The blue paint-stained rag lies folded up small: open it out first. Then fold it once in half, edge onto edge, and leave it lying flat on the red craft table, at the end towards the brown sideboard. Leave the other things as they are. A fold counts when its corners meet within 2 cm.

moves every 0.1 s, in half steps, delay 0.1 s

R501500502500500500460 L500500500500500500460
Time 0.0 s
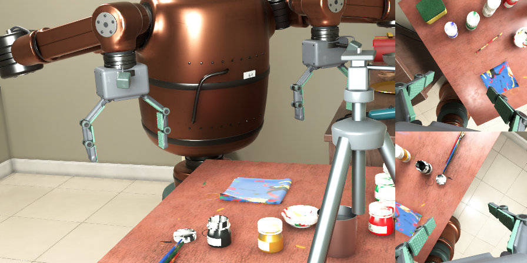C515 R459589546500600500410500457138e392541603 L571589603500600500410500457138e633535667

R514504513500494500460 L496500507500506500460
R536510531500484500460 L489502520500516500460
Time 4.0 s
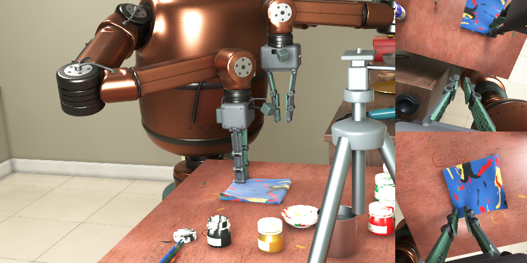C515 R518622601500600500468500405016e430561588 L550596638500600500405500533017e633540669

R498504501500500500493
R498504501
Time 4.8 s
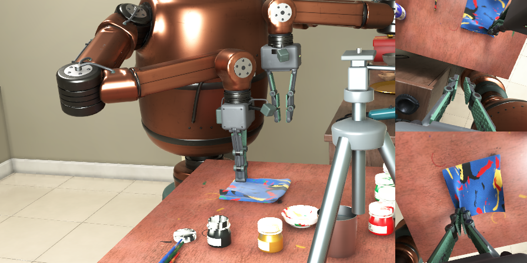C515 R518622601500600500468500405002e430561588 L550596638500600500405500533017e633540669

hold
R502486493 L489504484
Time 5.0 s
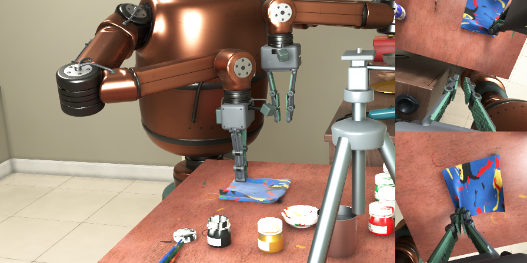C515 R518622601500600500468500405002e429561588 L550596638500600500405500533017e633540669

R506468484 L476508467
R513444465 L458516443
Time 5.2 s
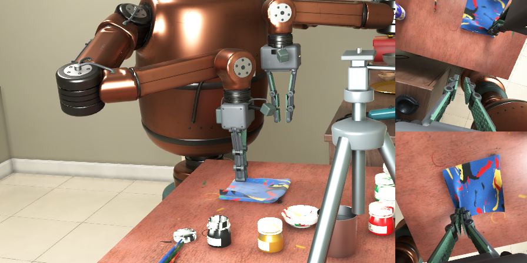C515 R518621601500600500468500405002e429561588 L549596637500600500405500533017e633540668

R518432449 L448522428
R527432428 L438528416
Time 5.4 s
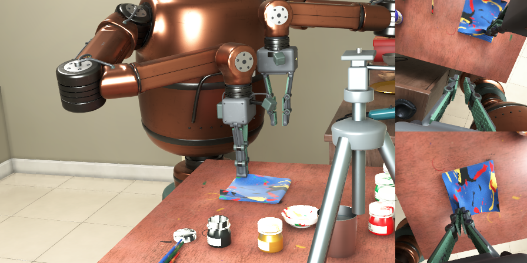C515 R519617598500600500468500405002e430559587 L546597633500600500405500533017e630541665

R533442413 L434534409
R538458401 L431540408
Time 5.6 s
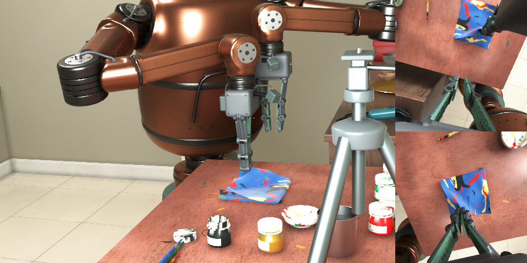C515 R521612592500600500468500405002e432555586 L541599626501600501405500532017e625543660

R539472397 L433546407
R539490397 L437548412
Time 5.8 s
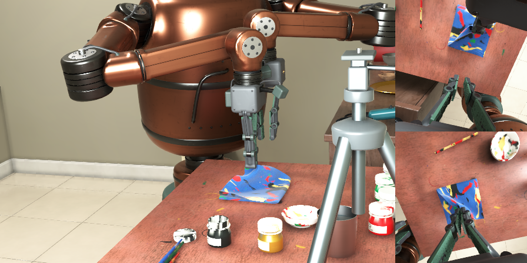C515 R525608582500600501468501405002e436552585 L534604617501600501405500533017e615545652

R538502401 L441550419
R532512416 L451546431
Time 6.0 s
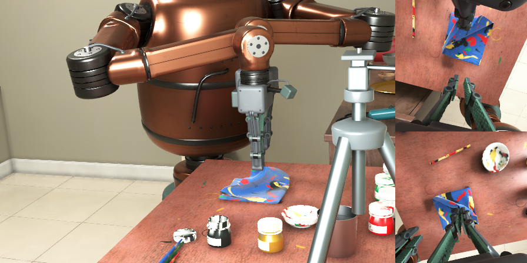C515 R528607576500600501468501405002e438551584 L530607612501600501405500532017e612546650

R526514432 L459538445
R516512456 L475526466
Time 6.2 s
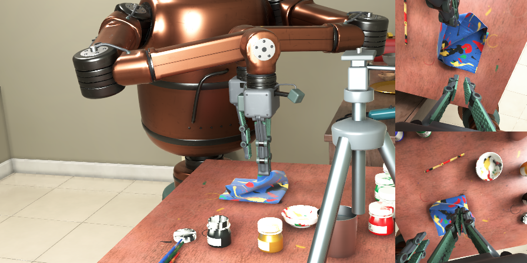C515 R530608569500600501468501405002e442551584 L526611606501600501405500533017e606548647

hold
hold
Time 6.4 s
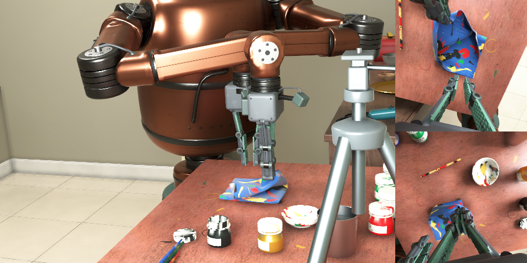C515 R531610565500600501468501405002e444552584 L524613603501600501405500533017e603550645

hold
hold
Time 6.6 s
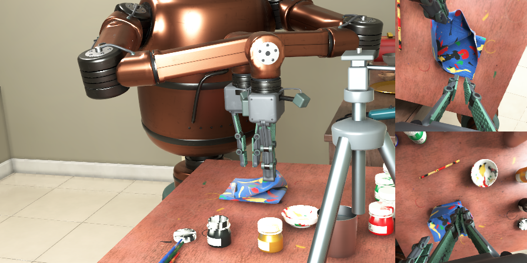C515 R532610564500600500468500405002e444552584 L524613603501600500405500533017e602550645

hold
L482512497
L467524493
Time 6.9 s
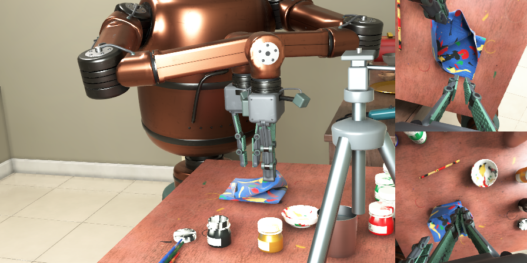C515 R532610564500600500468500405002e444552584 L524613603500600500405500533017e603550645

L460540493
L465548494
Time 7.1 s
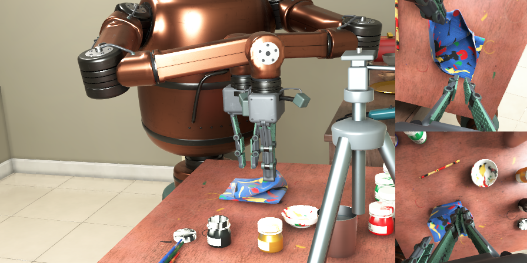C515 R532610565500600500468500405002e444552584 L521615602500600500405500533017e599552644

L478542496
L489532499
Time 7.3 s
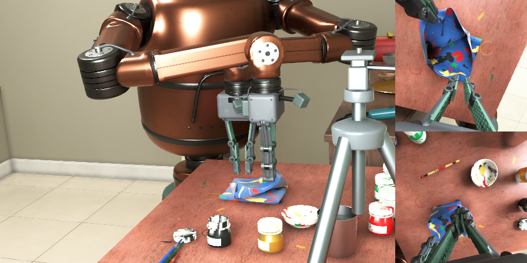C515 R532610564500600500468500405002e444552584 L519618602501600500405500532017e598553644

L496520499
L498510501498500501482
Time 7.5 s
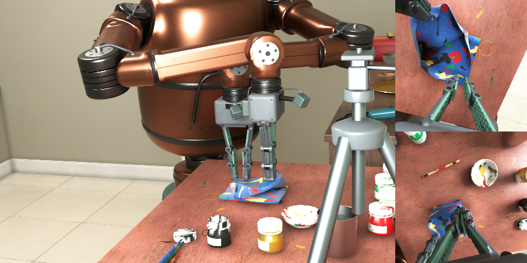C515 R532610565500600500468500405002e444552584 L518621601501600500405500532017e596555643

L498506501
hold
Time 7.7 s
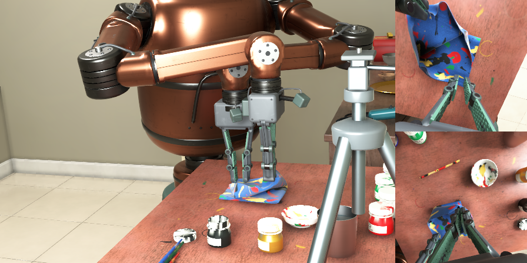C515 R532610565500600500468500405002e444552584 L517622601500600500405500532015e596555644

hold
hold
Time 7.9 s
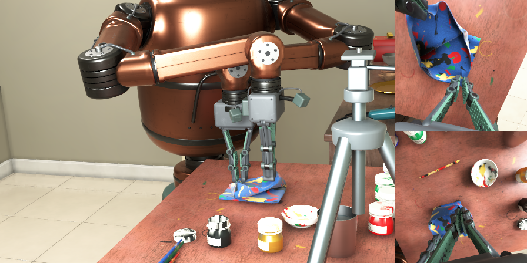C515 R532610565500600500468500405002e444552584 L517622601500600500405500533005e596556644

hold
hold
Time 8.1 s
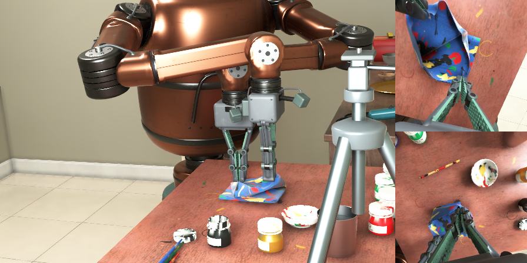C515 R532610565500600500468500405002e444552584 L517622601500600499405500533002e596556644

R502478499 L512472505
R506454500 L523438508
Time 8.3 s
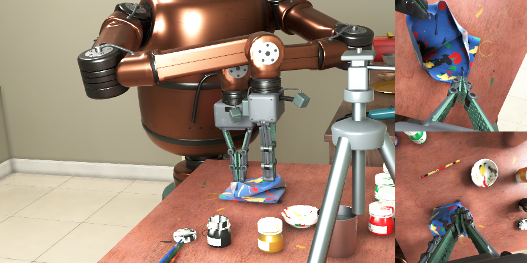C515 R532610565500600500468500405002e444552584 L517622601500600499405500533002e596556644

R510428499 L541402511
R513414500 L554382515
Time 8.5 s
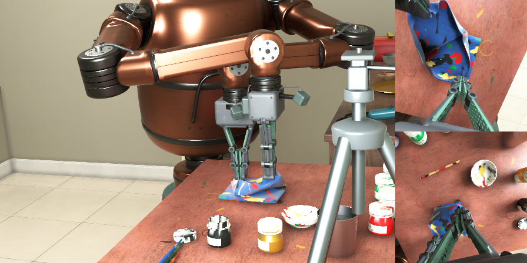C515 R532607564500600500468500405002e445551584 L518619602500600499405501533002e598554644

R512408499e519446492 L568376520e562426519
R514406498e517430493 L577376521
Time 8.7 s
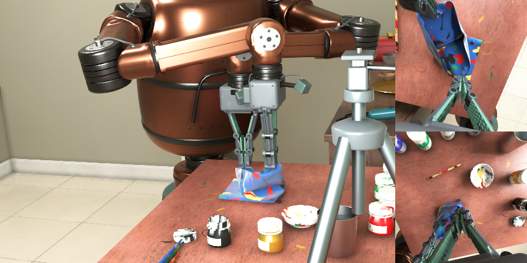C515 R533601564500600500468500405002e446548583 L522610603500600499405500532002e602550645

R514404498e517416493 L584380523
R514404498e518418497 L589382526e572412541
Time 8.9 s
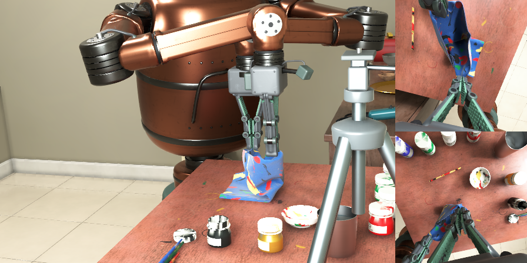C515 R534594564500600500468500405002e447543582 L528601604500600499405500532002e607544647

R516404497e516412499 L591386527e573400550
R516404497e520416503 L593386527e571402556
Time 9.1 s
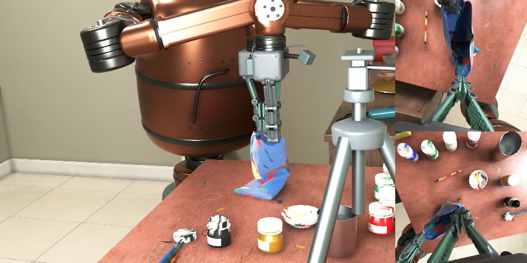C515 R535584564500600500468500405002e449533582 L537589607500600499405500532002e616533652

R516404497e520416505 L596388528e567408564
R514404498e519414509 L596390528e562404569
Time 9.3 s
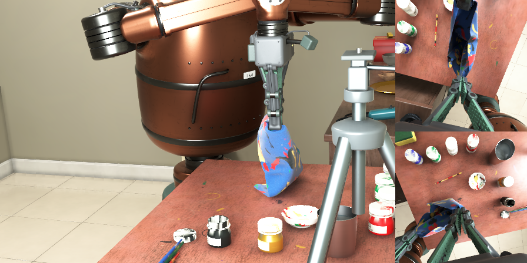C515 R536579564500600500468500405002e450529582 L542582608500600499405500532002e619529654

R514404498e522420510 L598392528e557406575
R514406498e523418514 L593392527
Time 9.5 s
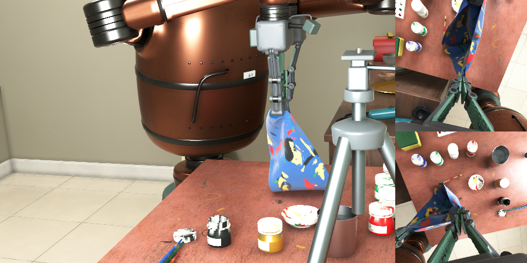C515 R538569563500600500468500405002e452519583 L552572611500600499405500533002e627518662

R514416498e517426516 L582402524502500499500
R512430499e518438513 L566416520e529432558
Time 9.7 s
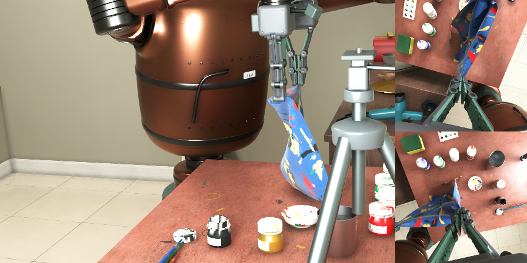C515 R539562563500600500468500405002e454513584 L560563613500600499405500533002e630512668

R508456500 L543446512e514444542
R502476499
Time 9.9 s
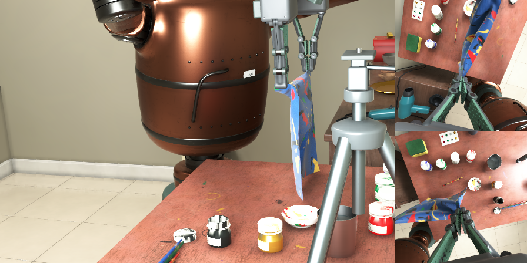C515 R540557563500600500468500405002e455510585 L564558614500600499405500533002e631510670

hold
hold
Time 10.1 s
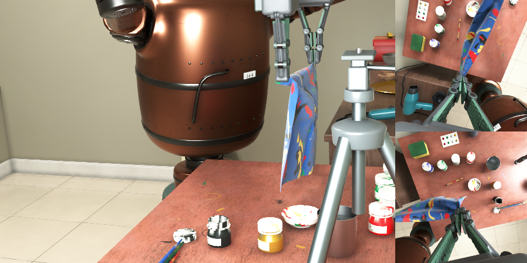C515 R540555563500600500468500405002e456509585 L566555615500600500405500533002e632506673

hold
hold
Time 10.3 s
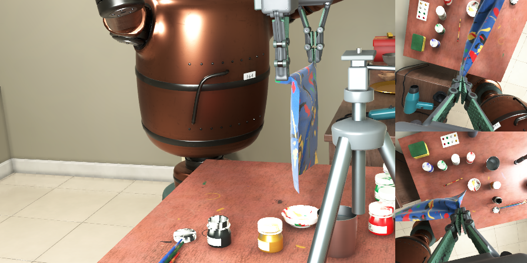C515 R540554563500600500468500405002e456508585 L567554615500600500405500533002e632505673

hold
R500500500
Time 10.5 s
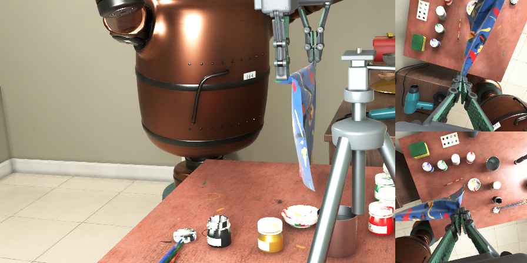C515 R540554563500600500468500405002e456508585 L567554615500600500405500533002e632505673

hold
R497508503 L495508504
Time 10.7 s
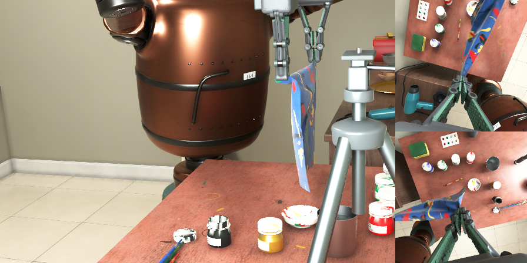C515 R540554563500600500468500405002e456508585 L567554615500600500405500533002e632505673

R483532507 L481532508
R466560512 L462562513
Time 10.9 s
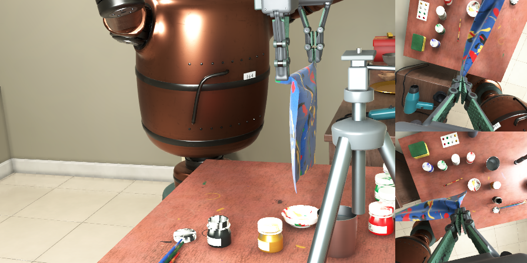C515 R540554563500600500468500405002e456509585 L567554615500600500405500533002e632505673

R449588517 L441592519
R439606520e423544493 L428608525
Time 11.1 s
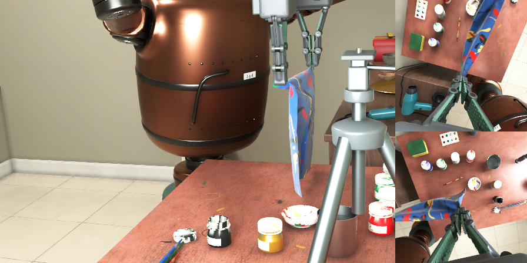C515 R537560564500600500468500405002e450512584 L563560616500600500405500532002e631509671

R433614522 L419616528
R430616525 L415616531
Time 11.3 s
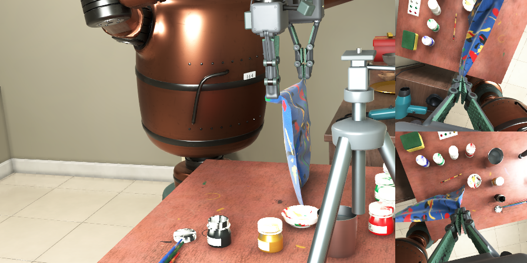C515 R534566565500600500468500405002e447514584 L559566617501600500405501533002e631511669

R428616525 L411616532
R424616526 L410614533
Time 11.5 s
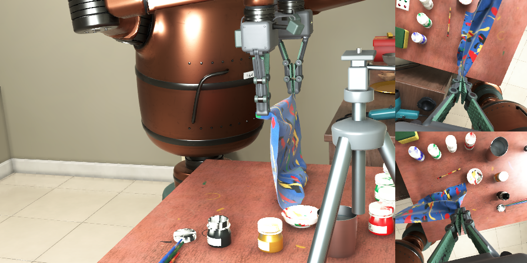C515 R528575567500600500468500405002e441518584 L553576619501600500405501532002e629515666

R423614529 L408612533
R421612529 L406608534
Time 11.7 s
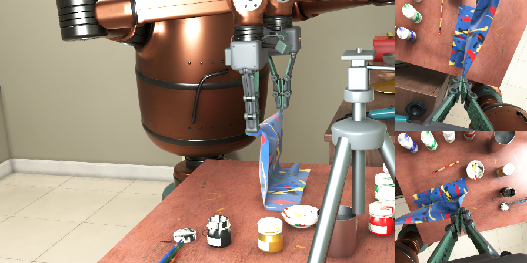C515 R523585569500600500468500405002e434522584 L545585622501600500405501532002e625520661

R419608530 L402606535
R415606531e419534524 L400602535
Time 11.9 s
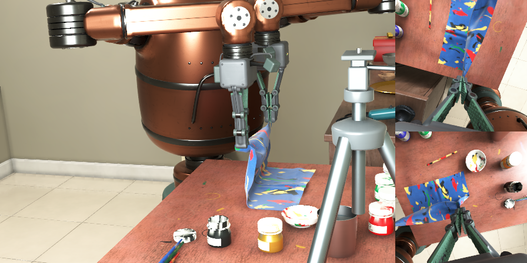C515 R516594571500600500468500405002e428526585 L538594624501600500405501532002e621525656

R411602532 L396600537
R408596533 L397592539
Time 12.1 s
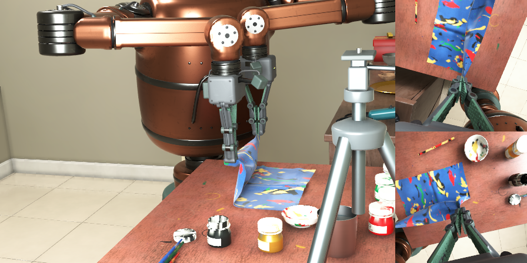C515 R508605574500600500468500405002e418531588 L528604628501600500405501533002e612534649

R410584533 L398584536
R415570529 L408570533
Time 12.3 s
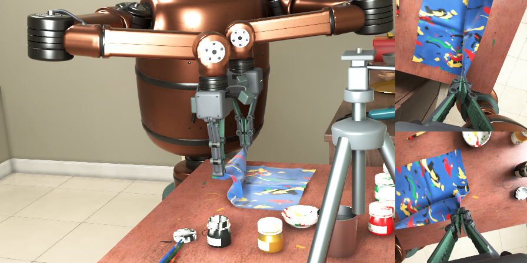C515 R503611576500600500468500405002e415532589 L522610630501600500405501532002e609536647

R428552525 L423554529
R445536520 L442538521
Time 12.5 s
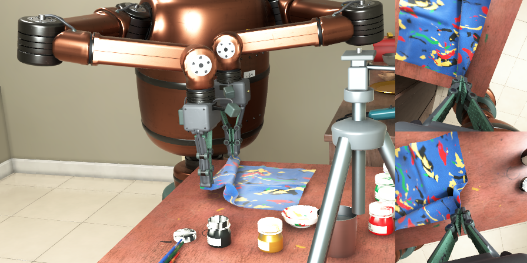C515 R496617578500600500468500405002e408533592 L514617633501600500405501533002e602541644

R468522513 L465522514
R485510506
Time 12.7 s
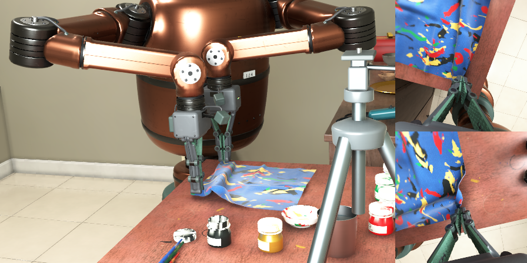C515 R490621580500600500468500405002e404534594 L508620635501600500405501533002e597544642

hold
hold
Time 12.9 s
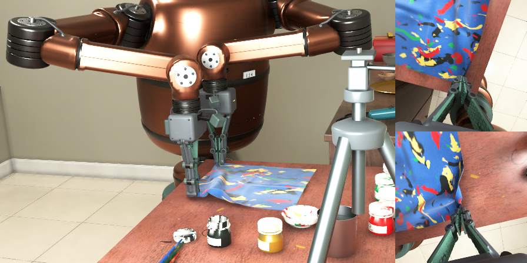C515 R489622581500600500468500405002e403534595 L506621635501600500405501533002e595546641

hold
hold
R500498500500500500540
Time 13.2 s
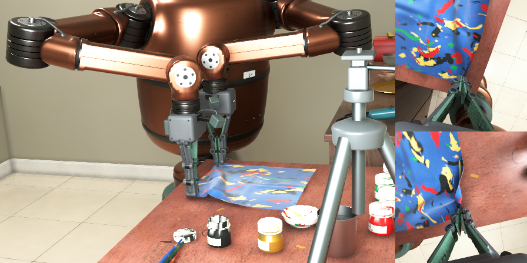C515 R488622581500600500468500405002e402534595 L506622636500600500405500532002e595546641

R500498500500500500540
R500498500500500500540
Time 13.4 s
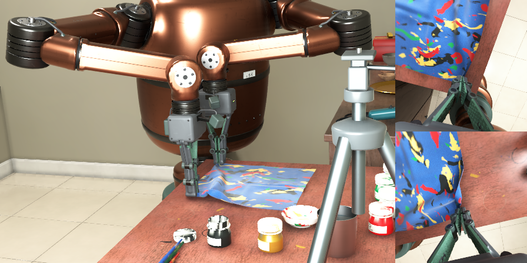C515 R488622581500600500468500405004e402534595 L506622636500600500405500533002e595546641

R500500500500500500540
R500500500500500500536
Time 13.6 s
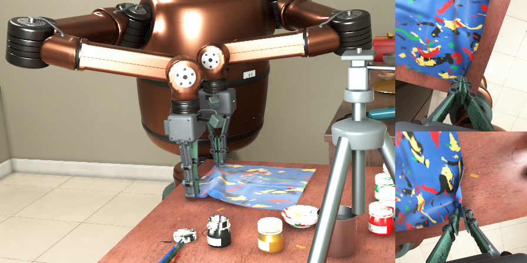C515 R488622581500600500468500405016e402534595 L506622636500600500405500533002e595546641

hold
hold
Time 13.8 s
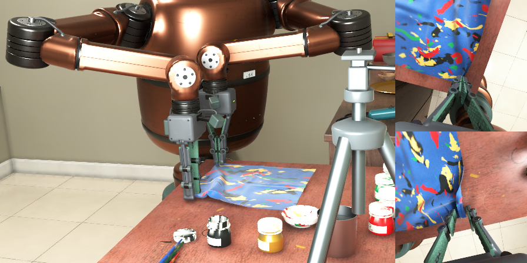C515 R488622581500600500468500405034e402534595 L506622636500600500405500533002e595546641

hold
hold
